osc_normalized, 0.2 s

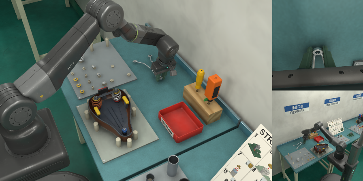R 720 154 10, -1 20 -98, -100 0 1, 22. Base. Camera 145 -737 1002, 31 63 -72, 89 -45 -1

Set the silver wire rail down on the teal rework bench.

[0.000, -0.002, -0.015, -0.024, 0.001, 0.006, 1.00, 0.000, 0.000, 0.000]
